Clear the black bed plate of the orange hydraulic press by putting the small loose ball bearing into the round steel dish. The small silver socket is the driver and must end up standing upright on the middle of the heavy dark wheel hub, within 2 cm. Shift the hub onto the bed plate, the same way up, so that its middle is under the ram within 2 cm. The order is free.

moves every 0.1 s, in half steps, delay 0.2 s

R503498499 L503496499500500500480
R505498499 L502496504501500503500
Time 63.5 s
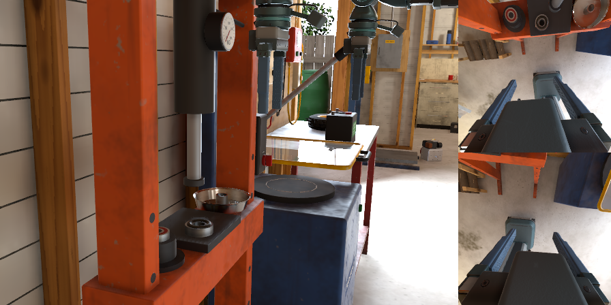C512 R579530542500600500536500593080e602467531 L519530467500600500536500593080e542467457

R512498495 L504496514501502505500
R521498491 L506496529503504511500
R533498487 L510494547507504516500
R541498485 L512492563509506521500
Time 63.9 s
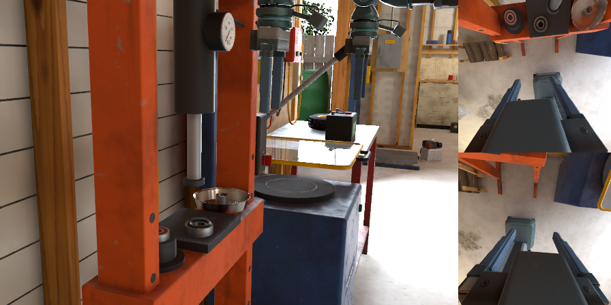C512 R581530541500600500536500593080e604467531 L519530470496600501537500593060e545467459

R545498482 L513490570509508524500
R536498486 L512486574511508525500
R524498491 L512484574512508523500
R513498494 L509482572512508523500
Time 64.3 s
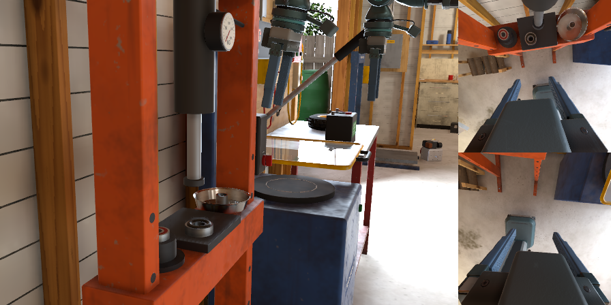C512 R589530538500600500536500593080e612467527 L521529485480598509542500591060e556467467

L507478571514508524500
L505474570514508527500
L502470568514508527500
L494468566515508525500
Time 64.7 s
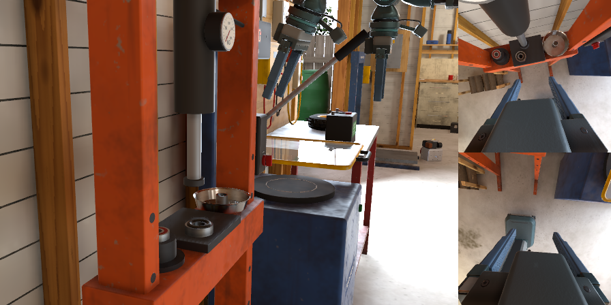C512 R590530537500600500536500593080e614467527 L523525501464591519547500588060e566467474

L491464564515508525500
L485460561515508525500
L481456556517508526500
L474452552517508526500
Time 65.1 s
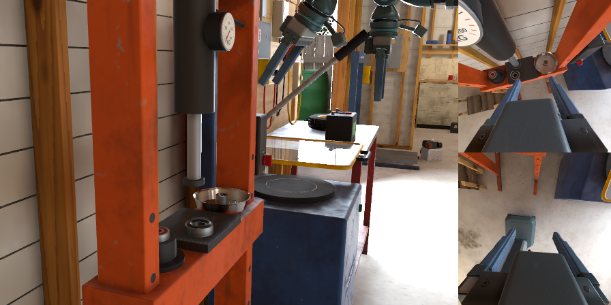C512 R590530537500600500536500593080e614467527 L520518515449581531552500585060e572467480

L469450549517510526500
L467448548517510526500
L467444545517508526500
L466442543518508524500
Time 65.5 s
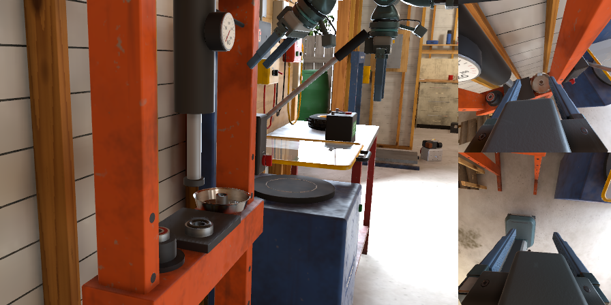C512 R590530537500600500536500593080e614467527 L514508526438565543557500582060e572467482

L468444539519508523500
L477454528515506518500
L484468519509504512500
L495480509505502507500
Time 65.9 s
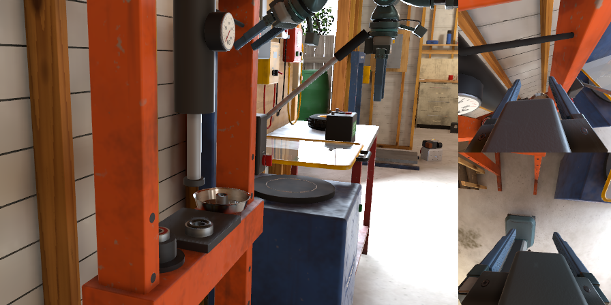C512 R590530537500600500536500593080e614467527 L507498534431549554562500579060e570467484

L499490502
L503494499
hold
hold
hold
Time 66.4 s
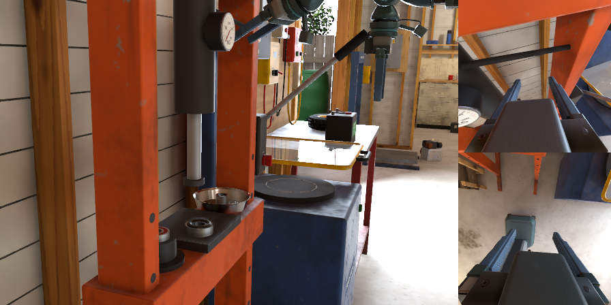C512 R590530537500600500536500593080e614467527 L506496536430545555562500578060e569467485

hold
R504498498 L504496498
hold
R504498498 L504496498
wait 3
R503502499 L503500499
R503508499 L504506498
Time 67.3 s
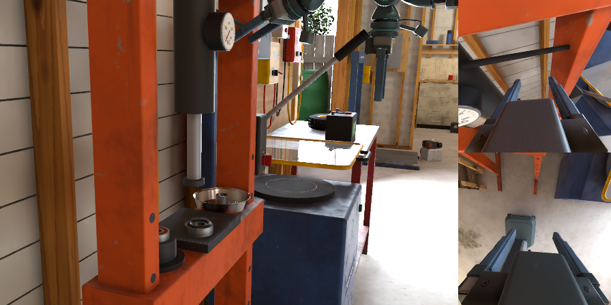C512 R590530537500600500536500593080e614467527 L506496536430545556562500578060e569467485

R501514498e500518500 L502514497e498518499
R501522498e500524500 L501522498e498524499
R501530498e500532500 L501528498e498532499
R503536499e501538498 L503536499e500538500
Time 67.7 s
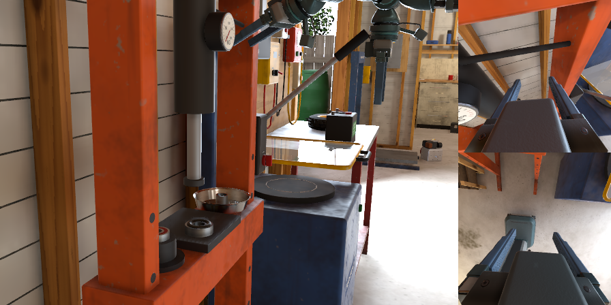C512 R590533537500600500536500593080e614471527 L506499536430545555562500578060e569471485

R504542498e501542498 L503542499e498542499
R504548498e501544498 L503546499e497544501
R501554498e500546500 L501552498e497546501
R501556498e500544500 L502552497e497544501
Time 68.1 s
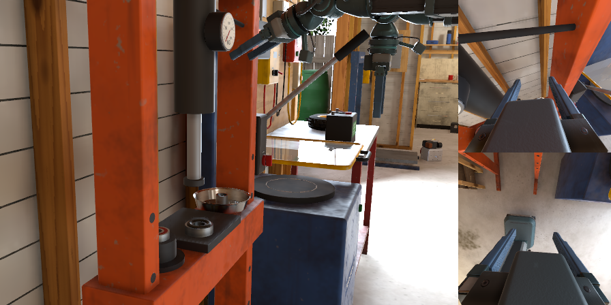C512 R591542537500600500536500593080e614480526 L506509536430546555562500578060e569480485

R501556498e500544500 L502550497e497544501
R503556499e500544500 L504550498e498544499
R503556499e500544500 L503548499e498544499
R503554499e500544500 L503544499e500544500
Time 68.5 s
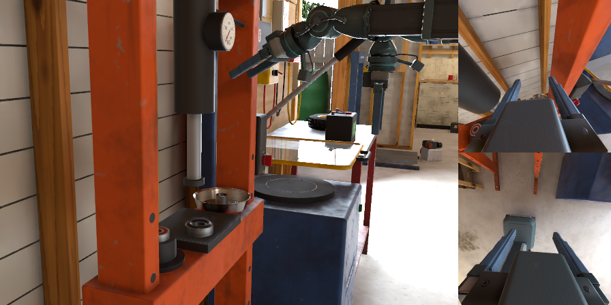C512 R590553537500600500536500593080e614490527 L506519536431547555562500578060e569490485

R501556498e500544500 L503548499e498544499
R501556498e500544500 L503548499e497544501
R501558498e500544500 L501548498e497544501
R503554499e500544500 L501544498e498544499
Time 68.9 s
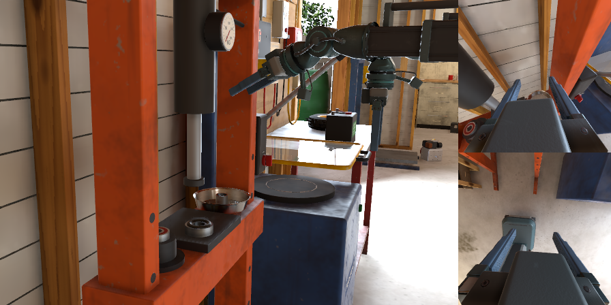C512 R590562537500600500536500593080e614500527 L506529536431547555562500578060e569500485

R503554499e500544500 L501546498e498544499
R501556498e500544500 L503546499e500544500
R501556498e500544500 L504548498e500544500
R501556498e500544500 L504548498e498544499
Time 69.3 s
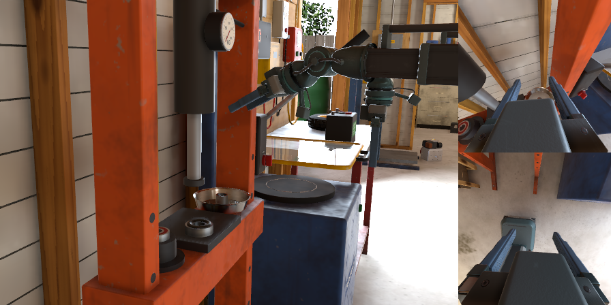C512 R590572537500600500536500593080e614510527 L506539536431547555562500578060e569510485

R503556499e501544498 L501548498e498544499
R503556499e501544498 L501548498e497544501
R501558498e501544498 L503548499e498544499
R501556498e500544500 L503546499e498544499
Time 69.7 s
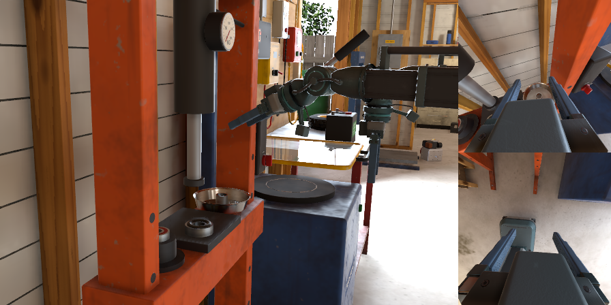C512 R591583537500600500536500593080e614520527 L506549536431547555562500578060e569520485

R501556498e500544500 L503546499e498544499
R503554499e501544498 L501546498e498544499
R503556499e501544498 L501548498e498544499
R503554499e500544500 L501546498e498544499
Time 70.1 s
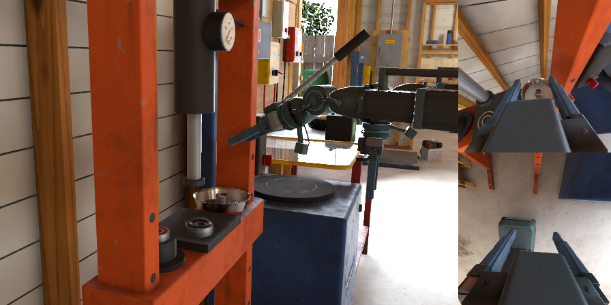C512 R590592537500600500536500593080e614530527 L506559536431547555562500578060e569530485

R501554498e500544500 L503546499e500544500
R501554498e500544500 L503544499e500544500
R501554498e500544500 L503546499e498544499
R501554498e500544500 L501546498e498544499
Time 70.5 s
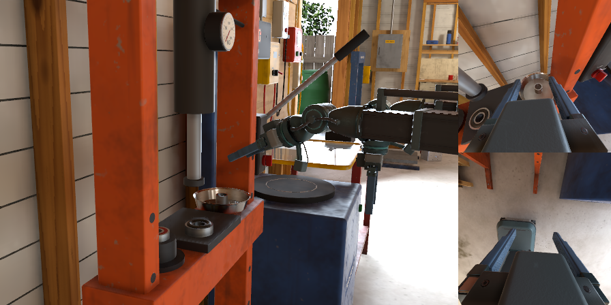C512 R591603537500600500536500593080e614540527 L506569536431547555562500578060e569540485

R501554498e500544500 L501546498e498544499
R503554499e500544500 L501546498e498544499
R503552499e500544500 L503544499e501544498
R501544498e500544500 L503538499e502544497
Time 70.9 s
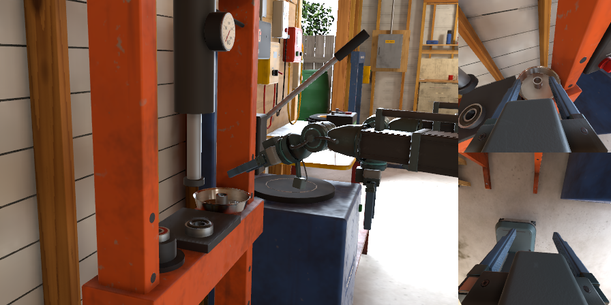C512 R591613537500600500536500593080e614550527 L506579536431547555562500578060e569550485

R501536498e500540500 L503530499e502540497
R501524498e500528500 L501522498e501528498
R503514499e500516500 L501512498e499516497
R503506499e500508500 L501506498e499508497
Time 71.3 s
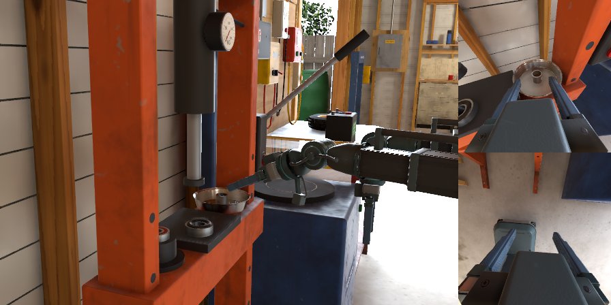C512 R590621537500600500536500593080e614558526 L506587536430545556562500578060e569558485

hold
L503496499
hold
hold
hold
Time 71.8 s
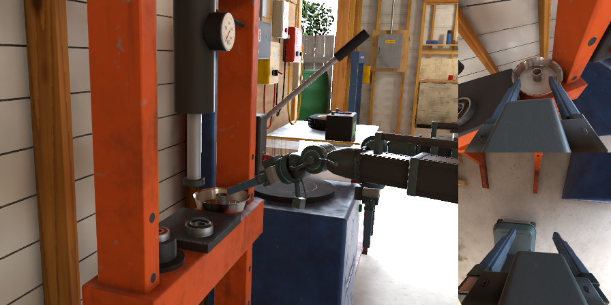C512 R591622537500600500536500593080e614559527 L506588536430545555562500578060e569559485

L495502504498500499500
L488506512498500496500
L476516525495500493500
L465524535491500488500
L462532538487500486500
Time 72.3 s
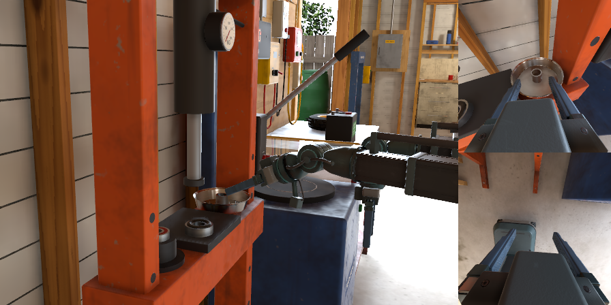C512 R591622537500600500536500593080e614559527 L503590539432549554562500578060e566559488

L465534533488500484500
L475528523489500487500
L484522512492500491500
L493514505493500492500
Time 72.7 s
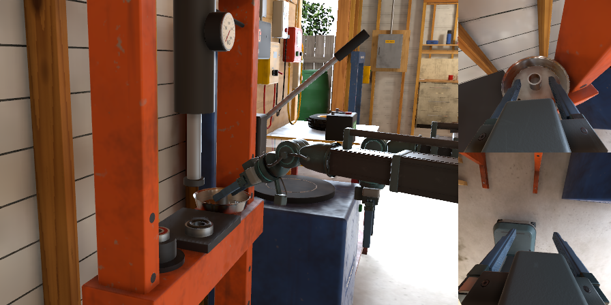C512 R591622537500600500536500593080e614559527 L496597546437560550562500578060e554559498

L496510502497500494500
L499504502
hold
hold
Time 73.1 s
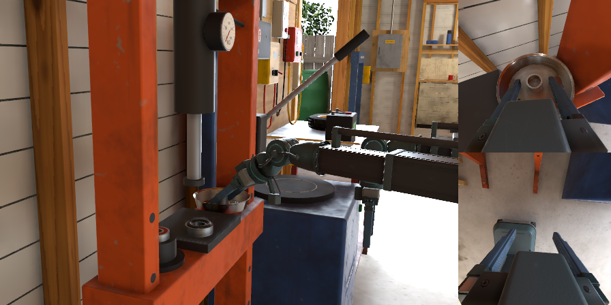C512 R591622537500600500536500593080e614559526 L494600547440564548562500578060e551559501

L501496498500500500460
L501496498500500500460
L501496498500500500460
hold
L501496498500500500460
L501496498500500500467
